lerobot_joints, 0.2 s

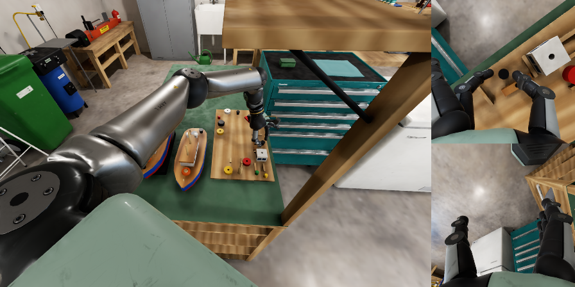R joints 1 130 10 126 -70 38 46, 379 -397 1134, 0 1 -100, 0 100 1, 126, tips 0 -75 145, 23 74 147, 0 74 147, -23 74 147. L joints 88 18 -108 43 -65 32 111, 690 147 883, -2 -38 -92, -98 17 -5, 33, tips 0 26 145, 23 -102 129, 0 -25 147, -23 -103 129. Torso joints 740. Base. Head 33 48. Camera 121 41 1465, 56 36 -75, 54 -84 0
{"right_j1.pos": 1.1, "right_j2.pos": 130.4, "right_j3.pos": 9.5, "right_j4.pos": 126.0, "right_j5.pos": -70.0, "right_j6.pos": 37.6, "right_j7.pos": 46.1, "right_grip.pos": 100, "right_thumb_x.pos": 0.0, "right_thumb_y.pos": -75.3, "right_thumb_z.pos": 145.1, "right_index_x.pos": 23.0, "right_index_y.pos": 73.6, "right_index_z.pos": 146.7, "right_middle_x.pos": 0.0, "right_middle_y.pos": 73.6, "right_middle_z.pos": 146.7, "right_ring_x.pos": -23.0, "right_ring_y.pos": 73.6, "right_ring_z.pos": 146.7, "left_j1.pos": 88.2, "left_j2.pos": 17.9, "left_j3.pos": -107.7, "left_j4.pos": 43.4, "left_j5.pos": -65.2, "left_j6.pos": 32.2, "left_j7.pos": 110.9, "left_grip.pos": 26, "left_thumb_x.pos": 0.0, "left_thumb_y.pos": 25.9, "left_thumb_z.pos": 144.9, "left_index_x.pos": 23.0, "left_index_y.pos": -102.5, "left_index_z.pos": 129.0, "left_middle_x.pos": 0.0, "left_middle_y.pos": -24.8, "left_middle_z.pos": 146.9, "left_ring_x.pos": -23.0, "left_ring_y.pos": -102.6, "left_ring_z.pos": 129.0, "t1.pos": 740.3, "forward.pos": 0.0, "left.pos": 0.0, "turn_left.pos": 0.0, "pan.pos": 32.8, "tilt.pos": 48.2}

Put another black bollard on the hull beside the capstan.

{"right_j1.pos": 1.1, "right_j2.pos": 130.4, "right_j3.pos": 9.6, "right_j4.pos": 126.0, "right_j5.pos": -70.0, "right_j6.pos": 37.6, "right_j7.pos": 46.1, "right_grip.pos": 100, "right_thumb_x.pos": 0.0, "right_thumb_y.pos": -75.3, "right_thumb_z.pos": 145.1, "right_index_x.pos": 23.0, "right_index_y.pos": 73.6, "right_index_z.pos": 146.8, "right_middle_x.pos": 0.0, "right_middle_y.pos": 73.6, "right_middle_z.pos": 146.8, "right_ring_x.pos": -23.0, "right_ring_y.pos": 73.6, "right_ring_z.pos": 146.8, "left_j1.pos": 88.2, "left_j2.pos": 18.0, "left_j3.pos": -107.7, "left_j4.pos": 43.5, "left_j5.pos": -65.2, "left_j6.pos": 32.2, "left_j7.pos": 110.9, "left_grip.pos": 20, "left_thumb_x.pos": 0.0, "left_thumb_y.pos": 21.4, "left_thumb_z.pos": 144.9, "left_index_x.pos": 23.0, "left_index_y.pos": -102.5, "left_index_z.pos": 129.0, "left_middle_x.pos": 0.0, "left_middle_y.pos": -19.8, "left_middle_z.pos": 146.9, "left_ring_x.pos": -23.0, "left_ring_y.pos": -101.9, "left_ring_z.pos": 129.8, "t1.pos": 740.4, "forward.pos": 0.0, "left.pos": 0.0, "turn_left.pos": 0.0, "pan.pos": 32.8, "tilt.pos": 48.2}
